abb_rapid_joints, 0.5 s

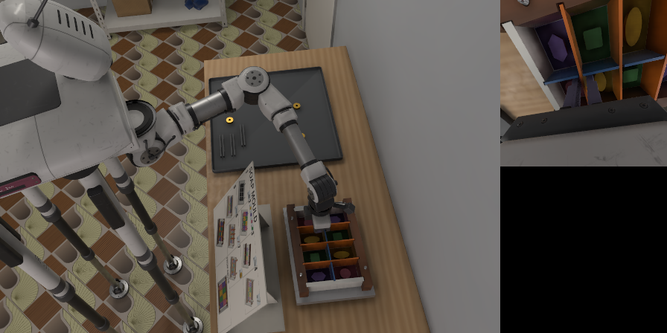R joints -13 95 106 101 88 73 -69, 652 -295 59, 0 0 -100, -30 -95 0, 13. Torso joints 684. Base. Camera 297 -845 1336, 16 55 -82, 93 -37 -7
MoveAbsJ [-12.9,95.2,106.3,101.0,88.0,73.0,-69.4], vmax, fine, tool0;
g_MoveTo 12.7;
Set_torso [683.5];
Set_base [0.0,0.0,0.0];

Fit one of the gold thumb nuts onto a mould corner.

MoveAbsJ [-17.7,98.6,102.2,105.3,84.8,75.9,-68.5], vmax, fine, tool0;
g_MoveTo 40.7;
